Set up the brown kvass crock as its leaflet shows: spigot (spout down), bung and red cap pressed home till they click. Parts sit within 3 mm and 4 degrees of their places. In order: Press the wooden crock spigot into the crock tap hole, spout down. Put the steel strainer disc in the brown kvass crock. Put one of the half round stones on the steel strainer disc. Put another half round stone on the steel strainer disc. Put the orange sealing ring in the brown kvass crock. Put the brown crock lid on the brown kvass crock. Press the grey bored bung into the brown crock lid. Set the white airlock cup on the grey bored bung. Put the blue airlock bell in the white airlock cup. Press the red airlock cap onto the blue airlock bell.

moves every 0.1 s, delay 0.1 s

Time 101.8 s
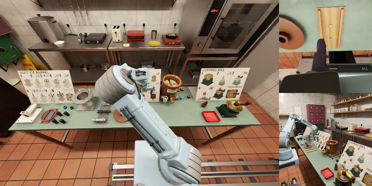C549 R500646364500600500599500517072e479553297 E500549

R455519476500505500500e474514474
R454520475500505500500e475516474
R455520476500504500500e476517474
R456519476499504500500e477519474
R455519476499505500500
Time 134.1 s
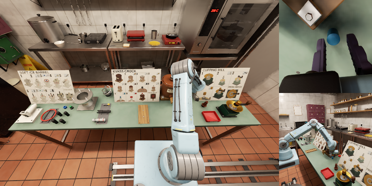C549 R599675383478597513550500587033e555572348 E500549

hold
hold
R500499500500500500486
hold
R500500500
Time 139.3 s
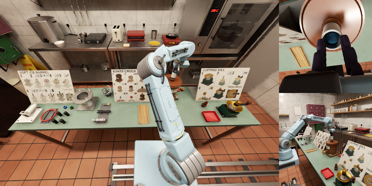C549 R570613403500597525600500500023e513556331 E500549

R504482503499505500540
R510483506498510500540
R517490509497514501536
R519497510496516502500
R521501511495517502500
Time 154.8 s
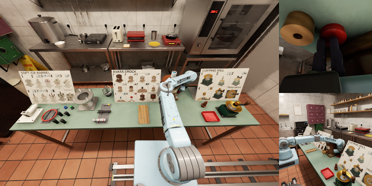C549 R603678413485598509458502409000e545622361 E500549

hold
hold
R499512499498500501540
R499512499498500501540
R498512499498500501540
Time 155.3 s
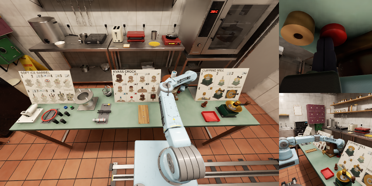C549 R603678413485598509458502409010e545622361 E500549

R498512499498500501540
R498512499498500501532
hold
hold
hold
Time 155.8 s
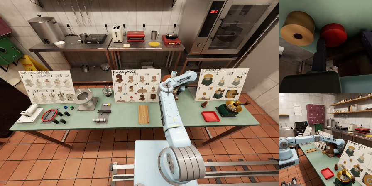C549 R603678413485598509458502409055e545622361 E500549

R499510499
R500504499
R501496500498500501514
R503486503
R503479505
R502483504
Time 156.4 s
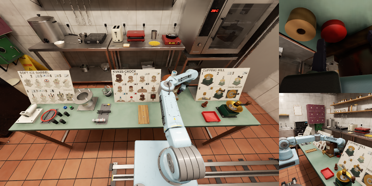C549 R604672413484598507458500409069e547617360 E500549

R501492504
R500496502
hold
hold
hold
R500507501501497500487
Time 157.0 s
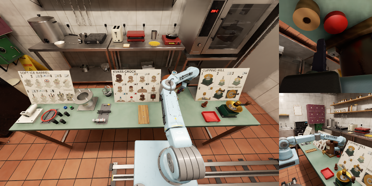C549 R604670414484598507458500409069e548615360 E500549

R500514502500494500500
R500519503500494500500e504514501
R499520502500495500500e503516500
R498518501
R498513500
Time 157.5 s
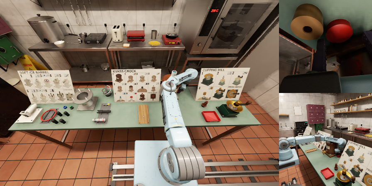C549 R603677414483598505467500406056e549620360 E500549

R498511499
R497511498499500500500
hold
R497511498498500500460
R497511498498500501460
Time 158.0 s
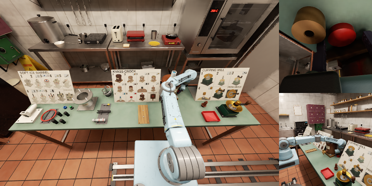C549 R604678416485599507466502406056e549621360 E500549

R496511498498500501460
R497511498498500501460
R497511499499499500460
hold
hold
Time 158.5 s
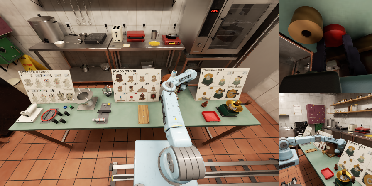C549 R603678415484599506466500406004e549620361 E500549

hold
hold
hold
hold
R498511500499500501500
hold
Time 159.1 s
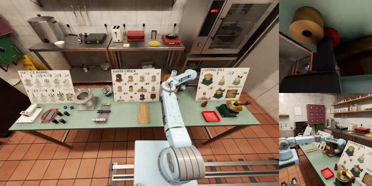C549 R603678415484599507466501406000e549620361 E500549

hold
R498507500
R498504500
R499499500
R500495500
R500491500
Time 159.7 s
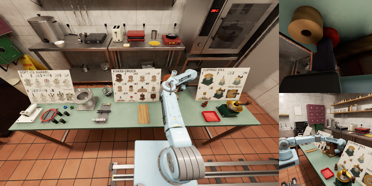C549 R603677414483598506467500406000e549619360 E500549

R501491499
hold
hold
hold
R500500500
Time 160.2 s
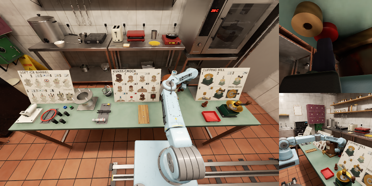C549 R604674414483598506466500406000e549617360 E500549

Re501494500
Re502483499
Re505478499
Re505479498
R500500500e507480498
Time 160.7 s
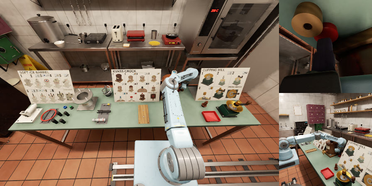C549 R604674414483598506466500406000e551609359 E500549

Re508479497
Re510480497
Re510481496
Re511482496
Re512484496
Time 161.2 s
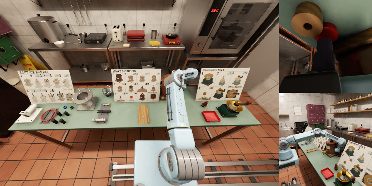C549 R604674414483598506466500406000e556599358 E500549

Re513484495
Re514485495
Re515485494
Re515487494
Re514489494
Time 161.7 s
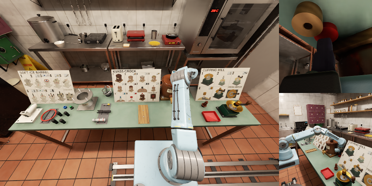C549 R604674414483598506467500406000e563590355 E500549

Re515490494
Re516491494
R501500500e516492493
Re516493493
Re516494493
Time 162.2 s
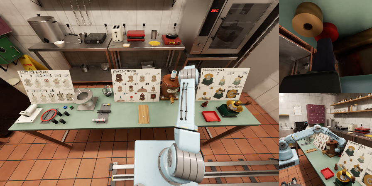C549 R604674414483598506467500406000e572586351 E500549

Re516494493
Re516495493
Re517496492
Re514498494
hold
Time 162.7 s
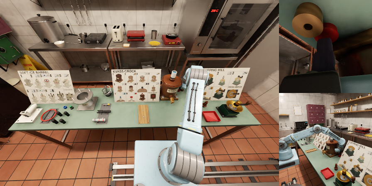C549 R604674414483598506467500406000e580583348 E500549

R500499500
hold
hold
hold
R500500503500499500540
R501499506500498500540
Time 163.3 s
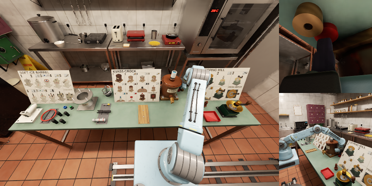C549 R604674415483598506467500406000e581584348 E500549

R501499508500497499540
R501499508500497499540
R500499508500497500538
R501498509500497500500
R501498508500497500500
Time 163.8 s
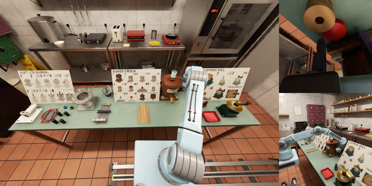C549 R604673420483599505473500404060e581589349 E500549

R501499507500497500500
hold
R500501502
R498506501
R498512500
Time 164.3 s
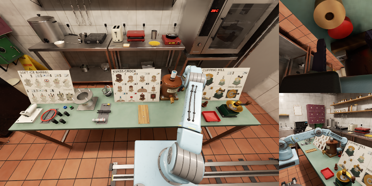C549 R604674421483599504475500403060e581592350 E500549

R498514500
R498512500
R498510500
R498509499
hold
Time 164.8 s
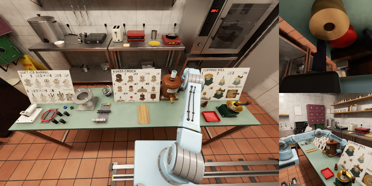C549 R603680421483599504475500403060e581595351 E500549

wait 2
R500500500
hold
R500500499
R500500498500500500460
R500500499500500500460
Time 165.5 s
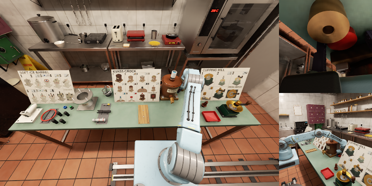C549 R603681421483599504475500403060e581595351 E500549

R500500500500500500460
R500501500500500500460
R500500500500500500490
R500500500500500500490
R500500500500500500490
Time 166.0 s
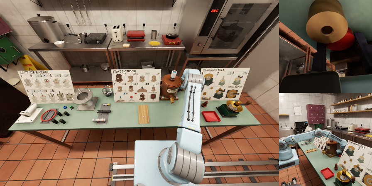C549 R603680421483598504475500403043e581595351 E500549

hold
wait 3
R500492500
R500483500
R503473503500501499500
R506466506499501497500
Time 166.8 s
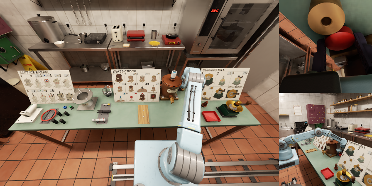C549 R604672421484599504474500403043e580591350 E500549

R508460506499500496500
R507458504499498497500
R505463496500492501500
R503467489500486503500
R498467486500483503500
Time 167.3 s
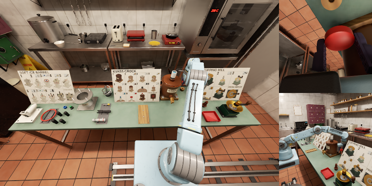C549 R607653420485599502485500401043e580583347 E500549

R491467489500482502500
R486467491500482501500
R485466491500481501500
R485466491500481500500
R486466491499481500500
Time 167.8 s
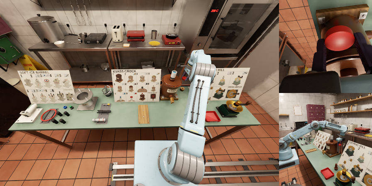C549 R600635415483599497520500402043e577570342 E500549

R486466491499481500500
R486466491500481500500
R485466491500481500500
R484467492500481500500
R482472493500481500500
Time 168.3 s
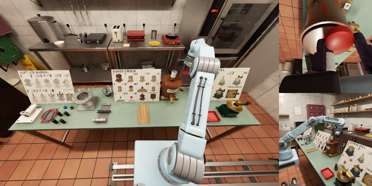C549 R592616410486599491553500415043e573561338 E500549

R479475494499481500500
R473483495499482500500
R469489497500482500500
R467494498500482500500
R468498499500484500500
